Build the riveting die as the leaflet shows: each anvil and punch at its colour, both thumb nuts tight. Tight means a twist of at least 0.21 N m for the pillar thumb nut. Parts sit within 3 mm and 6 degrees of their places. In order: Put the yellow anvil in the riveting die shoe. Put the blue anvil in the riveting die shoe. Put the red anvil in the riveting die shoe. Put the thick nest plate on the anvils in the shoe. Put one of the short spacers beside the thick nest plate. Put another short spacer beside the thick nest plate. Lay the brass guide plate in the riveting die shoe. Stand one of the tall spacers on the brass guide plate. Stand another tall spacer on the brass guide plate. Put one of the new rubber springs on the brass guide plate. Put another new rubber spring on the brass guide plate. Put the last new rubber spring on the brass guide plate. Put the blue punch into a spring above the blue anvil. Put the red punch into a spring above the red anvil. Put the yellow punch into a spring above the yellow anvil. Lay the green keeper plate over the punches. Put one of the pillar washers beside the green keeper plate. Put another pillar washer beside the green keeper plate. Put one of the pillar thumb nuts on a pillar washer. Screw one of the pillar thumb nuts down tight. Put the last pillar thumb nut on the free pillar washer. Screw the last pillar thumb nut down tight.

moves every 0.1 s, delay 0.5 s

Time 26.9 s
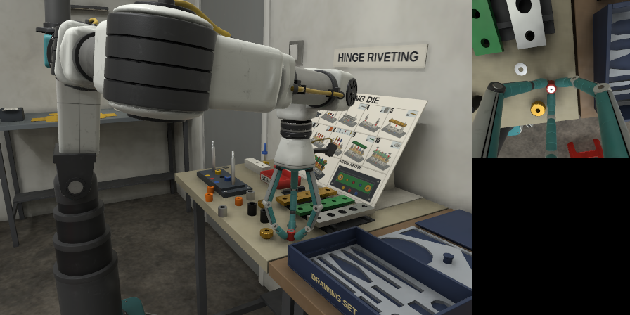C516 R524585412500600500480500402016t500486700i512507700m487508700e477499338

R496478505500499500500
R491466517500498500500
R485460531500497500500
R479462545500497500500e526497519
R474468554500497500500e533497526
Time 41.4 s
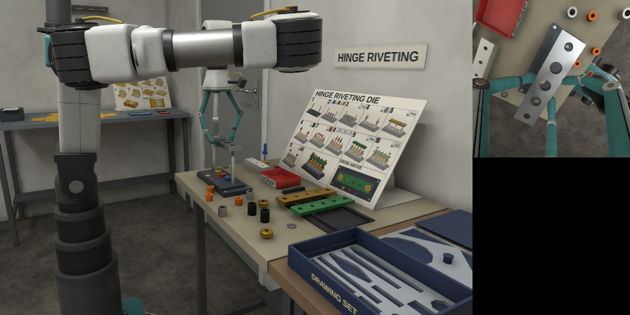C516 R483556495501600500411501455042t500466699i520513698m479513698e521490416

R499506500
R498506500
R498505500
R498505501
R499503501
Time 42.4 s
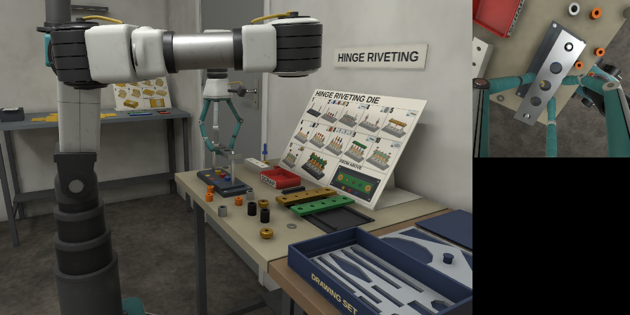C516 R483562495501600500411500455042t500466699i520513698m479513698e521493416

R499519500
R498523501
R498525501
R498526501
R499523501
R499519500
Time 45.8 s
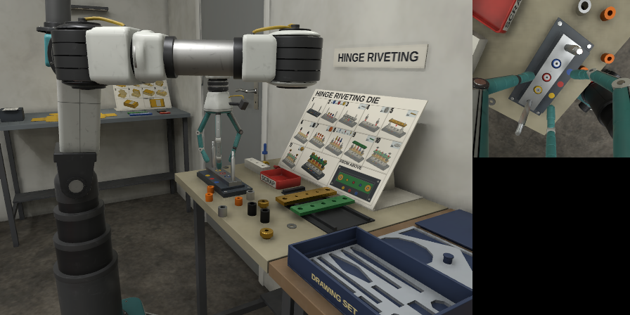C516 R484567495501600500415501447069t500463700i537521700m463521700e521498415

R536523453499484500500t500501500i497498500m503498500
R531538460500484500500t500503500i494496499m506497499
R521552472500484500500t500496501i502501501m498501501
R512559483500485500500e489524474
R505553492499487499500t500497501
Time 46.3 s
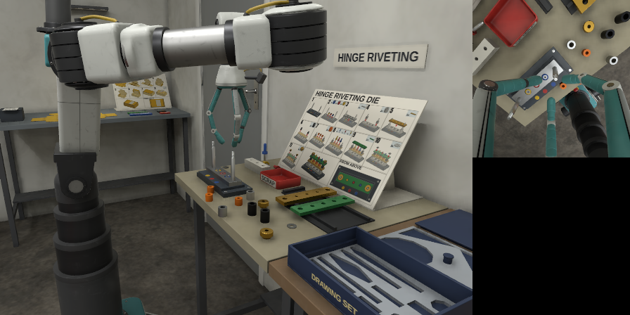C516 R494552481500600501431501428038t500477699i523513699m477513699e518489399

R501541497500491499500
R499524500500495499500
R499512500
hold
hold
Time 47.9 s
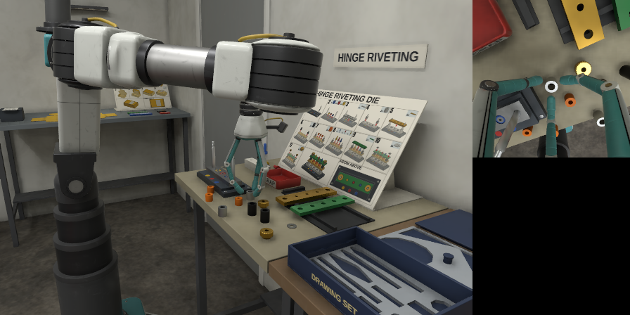C516 R505583466500600500454500411033t500477700i520511699m480511699e512504378

Rt500502500i499499500m502499500
Rt500506498i493496497m507496497
Rt500503500i497498500m503499500
Rt500504500m503499500
Rt500499500i499500500m500500501
Rt500504498i494497497m506496498
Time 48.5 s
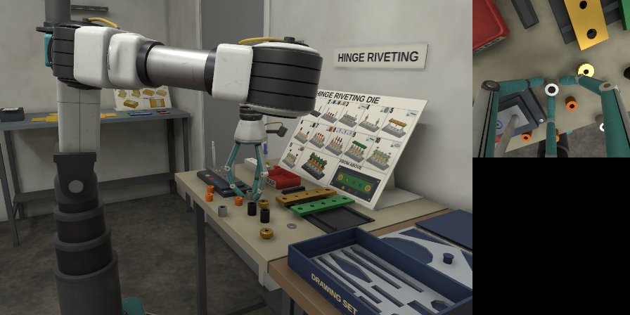C516 R505585467500600500454500411028t500481700i518510700m481510700e511505378

Rt500508497i489494495m511493496
Rt500509497
hold
hold
R499492501t500506498i493495497m508496496
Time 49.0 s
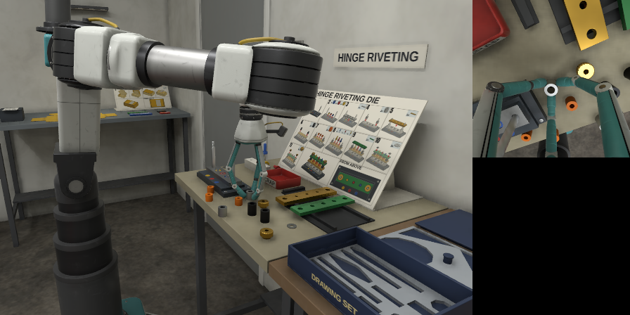C516 R505585467500600500454500411019t500484700i514508700m486509699e511505378

R499482501t500504499i495496498m506497498
R498466502
R496453503500499500500m505496498
R492445507500497500500
R487442513500495500500e506475513
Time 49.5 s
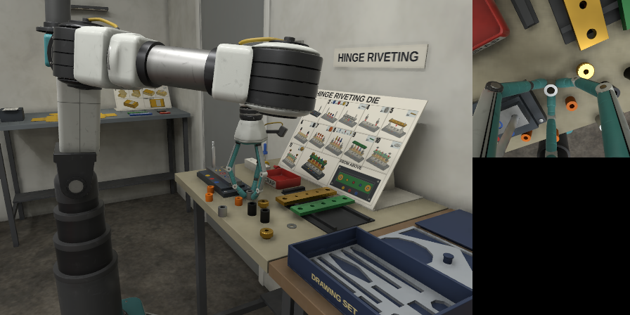C516 R505585467500600500454500411016t500486698i512508698m487508699e511505378

R482444520499492500500
R478448525499489500500
R475456528500487500500
R474467528500486500500
R480485522500490500500
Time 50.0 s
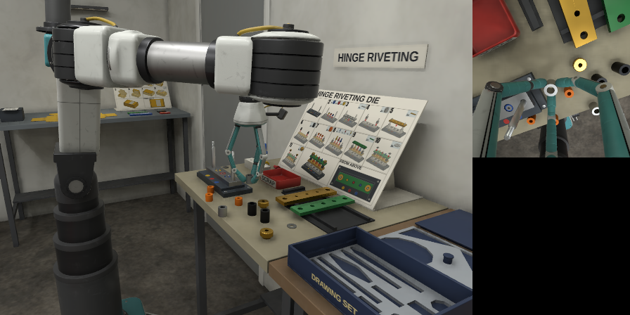C516 R505572467500600501455501411017t500485699i513507699m487508699e512500379

R487502513
R494508506
hold
hold
hold
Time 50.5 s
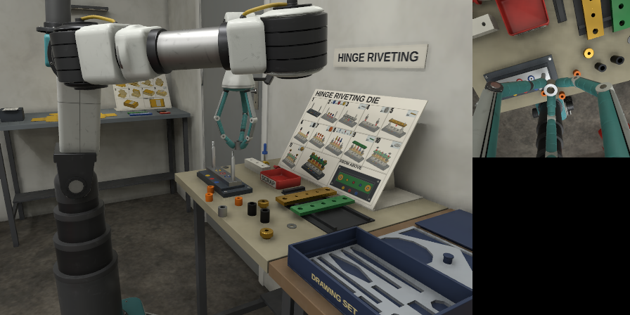C516 R496552477500600501469501405017t500485699i513507699m487508699e517491392

hold
R499500500
R499501500501500500500
hold
R498502501501500501500
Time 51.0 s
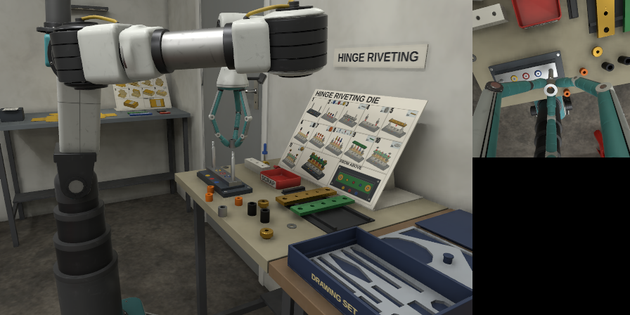C516 R494553481500600500473500404017t500485699i513507699m487508699e518491396

R498506501
R498512501
R499516500
R499519500
R499525500e499511495
R499532501e499513496
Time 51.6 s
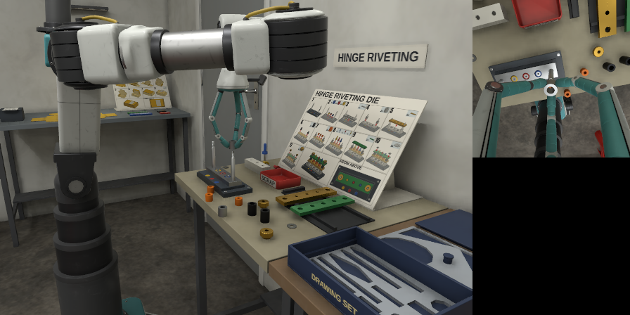C516 R493554481499600501473501404017t500485699i513507699m487508699e518492395

R498537501
R499538501
R499532500
R499523500t500504499i496497499m504496499
R498513500t500501500i499499500m501499500
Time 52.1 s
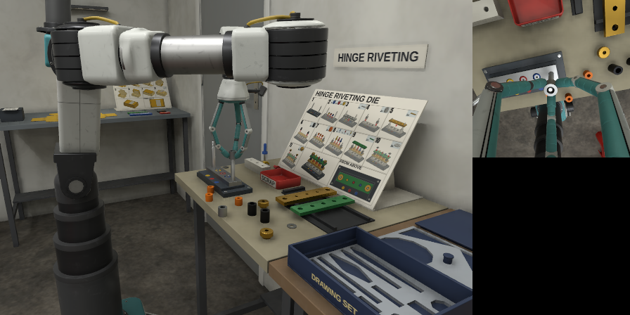C516 R493564481499600501473501404017t500485699i513507699m487508699e518496395

Rt500499500i501500500m499500500
Rt500499500i501501500m499501500
Rt500498500i502501500m498501500
R499499501t500498500i502501500m498501500
Rt500497500i502501500m498501500
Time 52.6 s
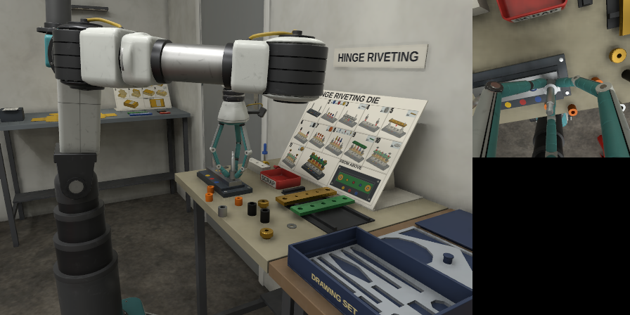C516 R493576481499600501473501404017t500485699i513507699m487508699e518502394

Rt500497500i503502500m498501500
Rm498501500
Rt500498500m498501500
Ri501501500
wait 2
R499489500500499500500
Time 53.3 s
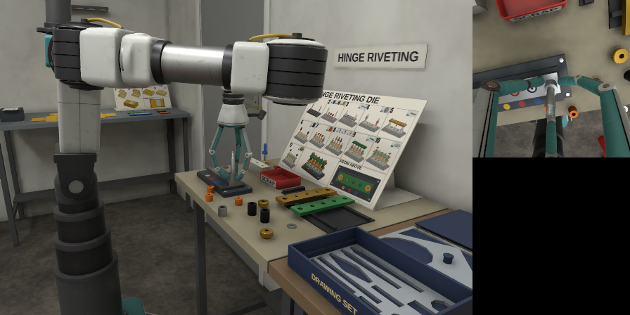C516 R493577481499600502473501404027t500480699i517510699m483510699e517503394

R499477500500498500500
R499459500500497499500
R498445500499496499500
R497436498499495499500
R497438493499495500500t500498500i502501500m498501500e497468495
R495462477499494500500e493483475
R493491460499494500500e486497456
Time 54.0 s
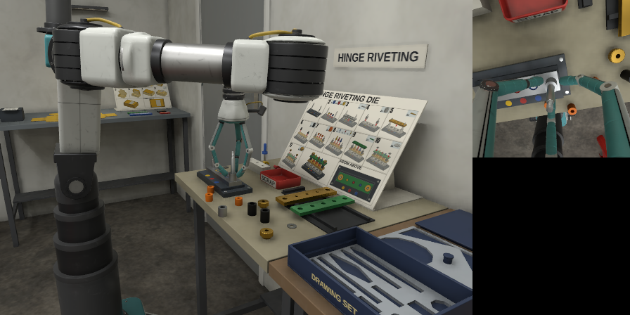C516 R494571480499600502475501403030t500478699i519511699m482511699e518500394

R491518448499494500500
R491532445499495500500
R490539445499495500500
R491541447499495500500
R491541447499495500500
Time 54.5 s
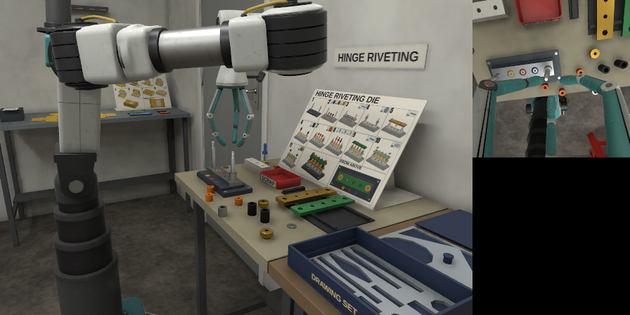C516 R492552474500600501482501402034t500476699i520512699m480512699e516491389

R491540450500495500500
R493537462500496500500
R495531476499497499500
R497520490499498499500
hold
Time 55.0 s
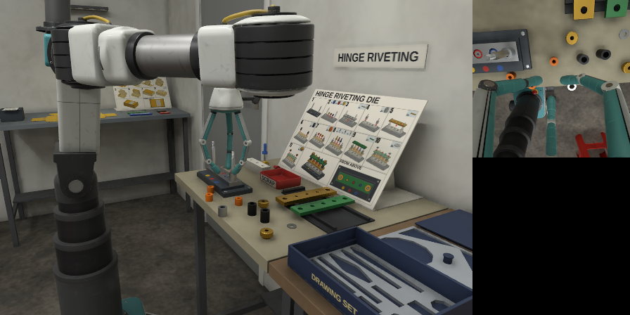C516 R490565454500600500489500401034t500476699i520512699m480512699e507497369

hold
hold
hold
R499505501
R499511501
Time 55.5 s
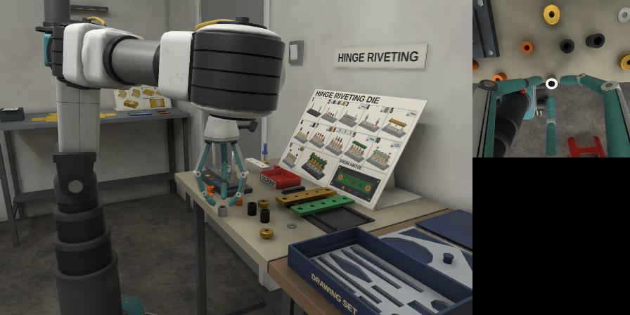C516 R488579441500600500494500400034t500476699i520512699m480512699e495502353

R499515500
R499515500
R499511500
hold
hold
Rt500502500i498499500m502499500
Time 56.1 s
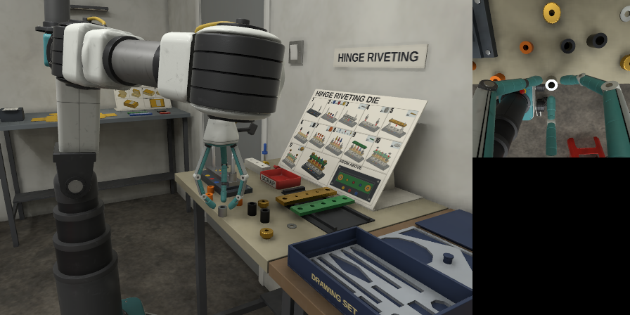C516 R488581441500600500494500400034t500476699i520512699m480512699e495502353

Rt500507500i494496500m506496500
Rm505497500
Rt500504499i495497499m505497499
Rt500501500i499500500m501500500
Rt500503501i497498501m503498501
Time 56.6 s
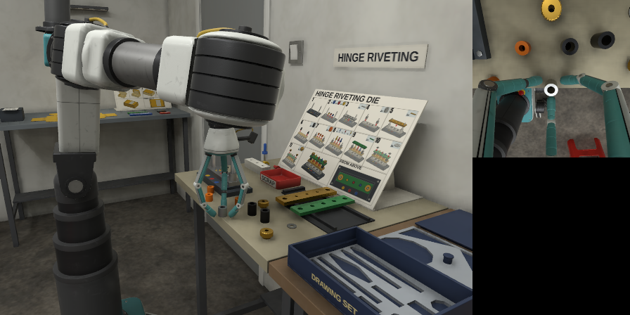C516 R488585441500600500494500400034t500476699i520512699m480512699e495504353

hold
Rt500500501i497498500m504498500
Rt500503498i495497497m505497497
Rt500508496i490494495m510494495
Rt500511496i488493495m512493495
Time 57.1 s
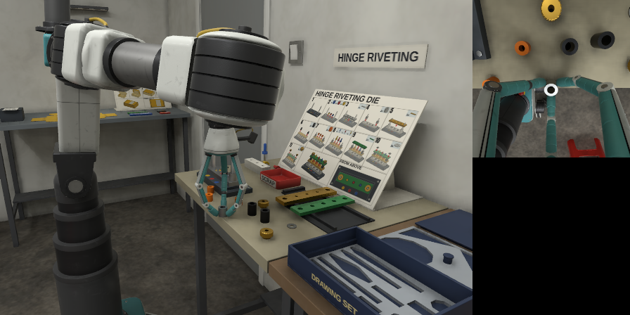C516 R488585441500600500494500400021t500483699i514508699m485508699e495504353

hold
hold
R498490502500499500500t500509497
R498479506500497500500
R497466517500495500500e512490511
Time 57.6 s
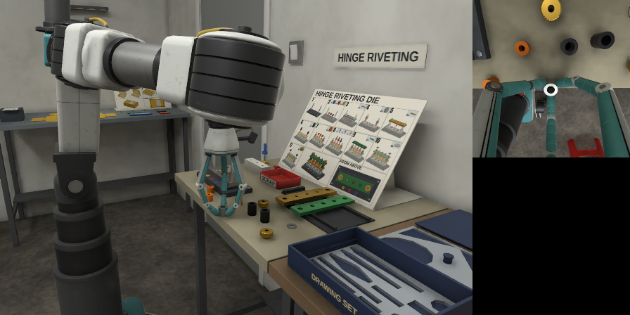C516 R488585441500600500494500400016t500485699i512507699m487507699e495504353

R494459530500493500500e525487529
R493460544500491500500
R491465554500491500500
R490469560500491500500
R489472562500491500500
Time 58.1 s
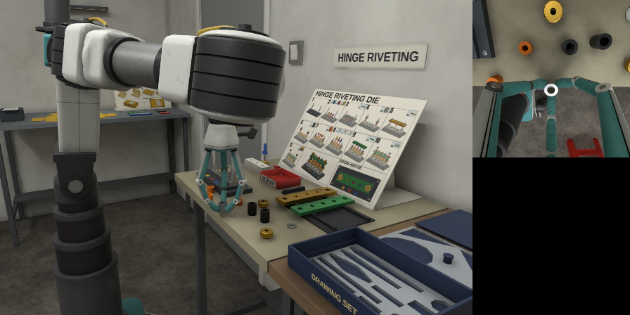C516 R488581442500600500496500400016t500485699i512508699m488508699e495503354

R489472563500491500500e528487572
R488473562500492500500e522486570
R489473562500492500500e516484569
R488473562500491500500
R489473562500491500500i490492496m511492496
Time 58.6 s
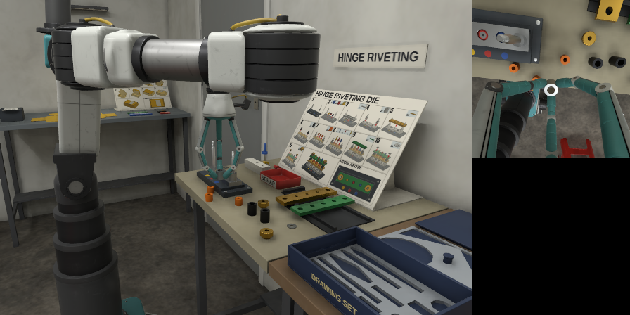C516 R485567461500600500508500400016t500485699i512508699m488508699e510499374

R489474562501491500500
R489478562501491500500
R490485559501491499500
R492498544501492499500
R494510527501493499500
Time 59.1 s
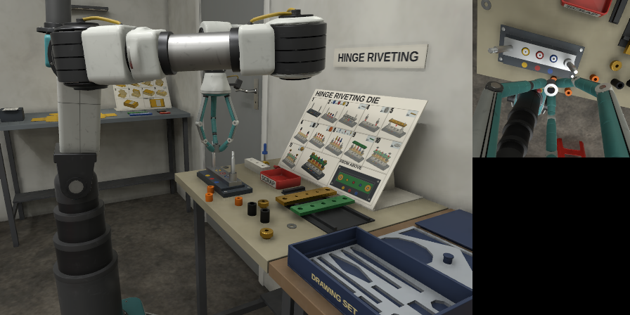C516 R481556487500600499520499402016t500485699i512508699m488507699e520493406

R497512512
R499508504
hold
hold
hold
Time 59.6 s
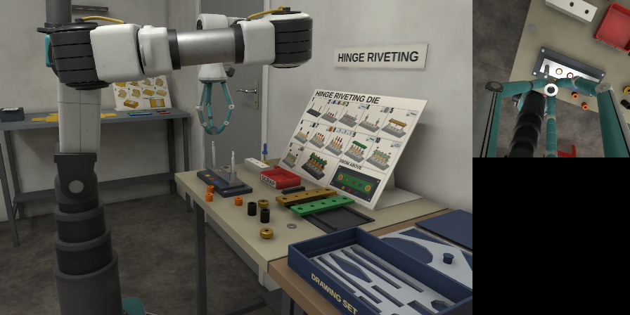C516 R478550510500600499532499405016t500485699i512507699m488507699e520488432

R498500500
R497501500
R497502500
R497503500
R497506501
R498511501i490491496m510492496
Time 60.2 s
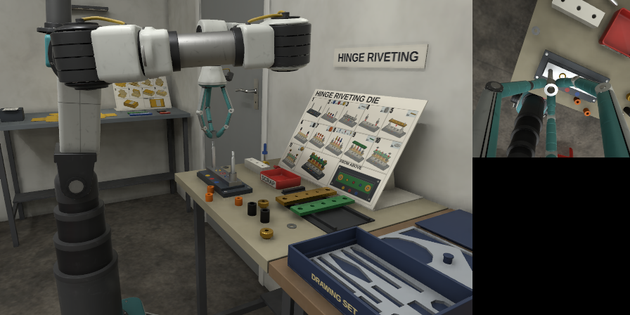C516 R478553512501600500535500406016t500485699i512507699m488507699e519490434

R498515501
R499519500
R499526500
R499533500
R499538501
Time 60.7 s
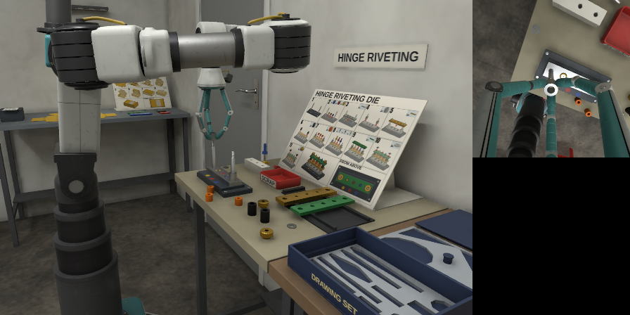C516 R477555512501600500535500406016t500485699i512507699m488507699e519491434

R499538500
R498532500e500515497
R498523500500500500500t500507498i492494497m508494497
Rt500502499i497498499m503498499
R498505501t500499500i501500500m499500500
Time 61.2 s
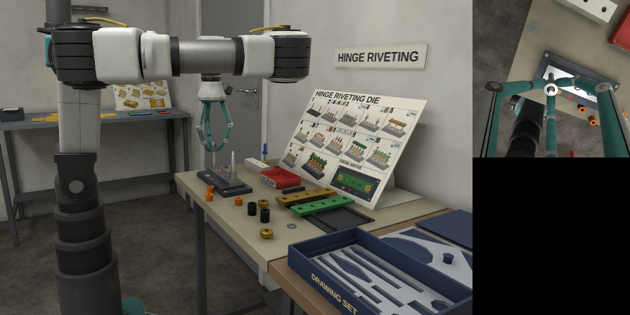C516 R477566512501600500535500406016t500485699i513507699m488507699e520496434

Rt500499500i501501500m499501500
Rt500498500i501501500m498501500
Rt500498500i502501500m498501500
R499499500t500497500i503501500m497502500
Ri503501500m497502500
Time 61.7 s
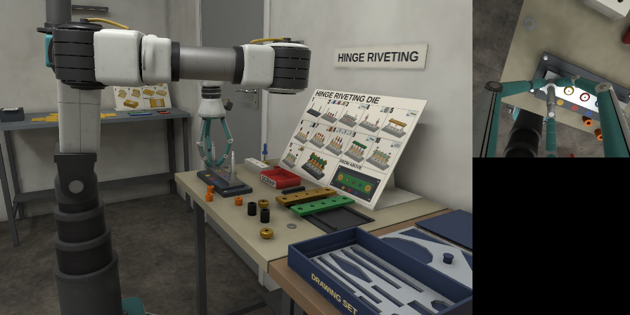C516 R477576512500600500535500406017t500484699i513507699m487507699e520502434

Rt500498500i502502500m497502500
hold
Ri501501500
hold
Rt500499500
hold
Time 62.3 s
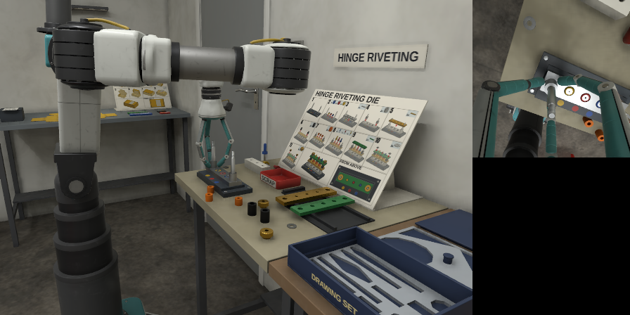C516 R477577512500600500535500406027t500480699i518510699m483510699e520502434

hold
R499489500
R499477500500499500500
R499458501
R500444500t500496500i503502500m496502500
R506437495500498500500t500491500i508505500m492505500
R515439488t500486500i513507500m488507500
R529457476499497500500t500486500i513508500m487507500
R541478467
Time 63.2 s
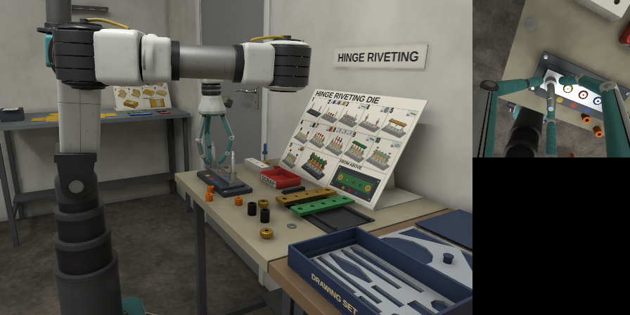C516 R477573511500600500536500407030t500478699i519511699m482511699e520501434

R549499461499498500500
R552511459500498500500m499501500
R552518459500498500500
R551520459500498500500e494512442
R552521459e491510446
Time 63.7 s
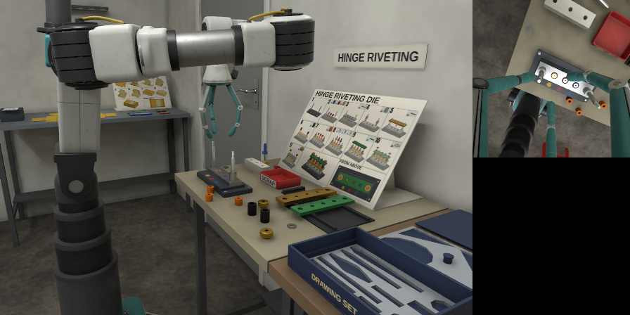C516 R484551507500600500538500408063t500462699i533519699m467518699e520490429

R552521459499498499500
R552521459
R552521459500498499500
R552521459
R552522459500498499500
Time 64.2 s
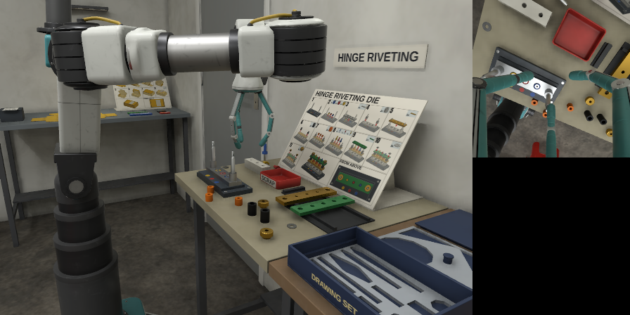C516 R506556490500600501541501409067t500460699i535520699m465520699e520494405

R549525460
R545529464499498499500
R532531474
R519529485
R508520493
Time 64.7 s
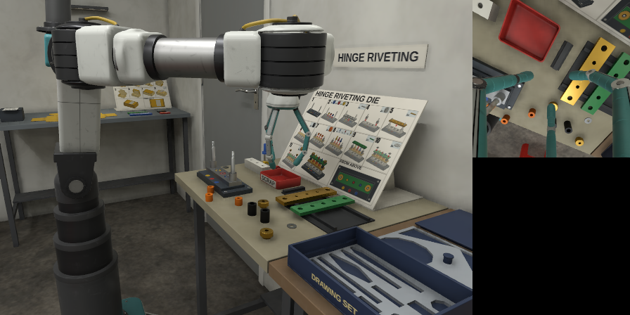C516 R528565472500600500543501410067t500460699i535520699m465520699e515498386

hold
hold
R498500501500500500500
R498499501
hold
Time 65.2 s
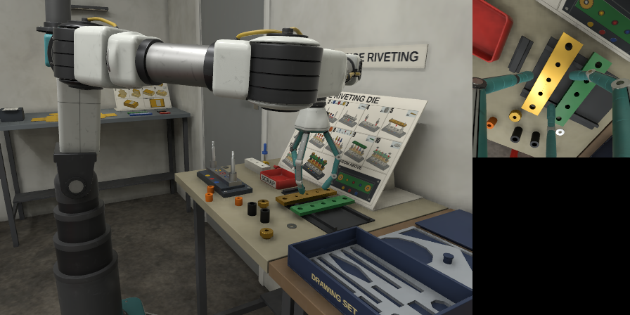C516 R543578460500600500545500411067t500460699i535520699m465520699e511502377

R499501501
R499506501
R498510501
R498513501500499500500
R498510501
R498506501
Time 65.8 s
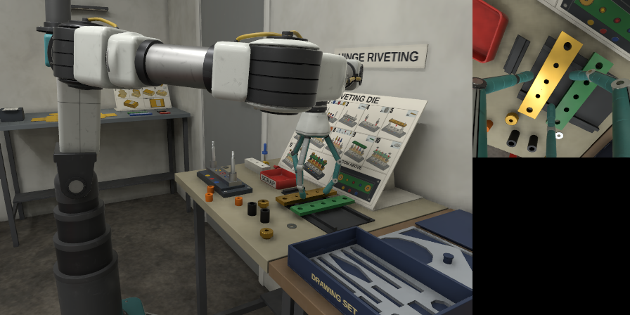C516 R543579460500600500545500411067t500460699i535520699m465520699e511503377

hold
hold
hold
R499499500t500505500i495497500m504497500
Rt500510500i491494500m509495500
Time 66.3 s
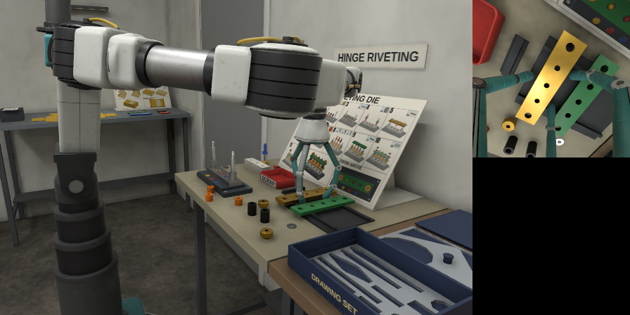C516 R543584460500600500545500411067t500460699i535520699m465520699e511505377

Rt500511500i490494500m510494500
Rt500500501i499499500m501500500
Rt500504499i495496498m504497499
Rt500510497i489492496m511492496
Rt500514496i484490495m516490495
Ri487490496m512491496
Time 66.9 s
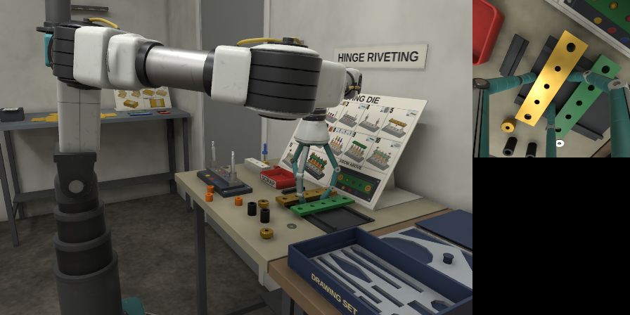C516 R543584460500600500546500411054t500466699i529517700m471517699e511505377

Rt500518496i490489497m509490497
Ri494488498m506489498
Rt500516497m506488498
hold
Ri495486498m505487498
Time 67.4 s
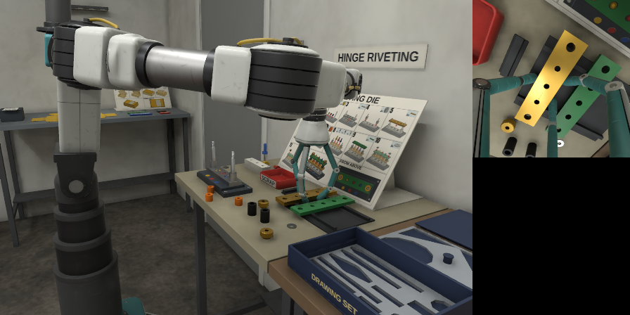C516 R543584460500600500546500411041t500467699i519515697m481515697e511505377

hold
R498497501501501500500
R498489501501504500500i496486497m504487497e500494498
R498478501500509500500
R496464503500515499500
R492455505500520499500i497487497m502487498
R485452508500523500500
R480455511500524501500
R474460515500524500500i498487498m502487498
R468466518500524500500
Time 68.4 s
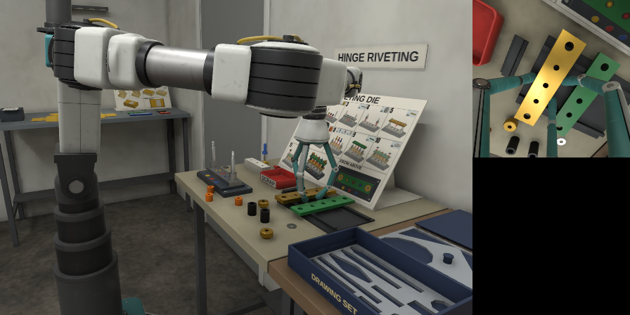C516 R543582460499600500542500409041t500466699i520513698m481513698e511504377

R461472522500524500500
R456476525500524501500
R454479527500524501500
R452480527500524500500e507490520
R452480527500524500500e507488522
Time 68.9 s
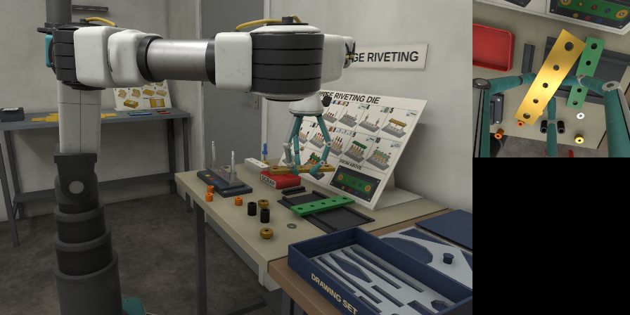C516 R537565463500600500512500401041t500465699i519513698m480513698e512498378

R451480527500525500500
R451481527500525501500
R452481528500525501500
R452480528500524500500
R452481527500524500500
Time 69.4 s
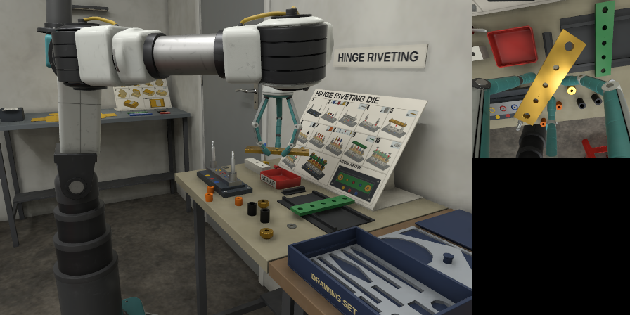C516 R521556473500600500477500403042t500465699i520513698m480512698e515495386

R455486525500524500500
R459492523501525501500
R466504519501525501500
R473514514501524501500
R482521509500521500500e502507510
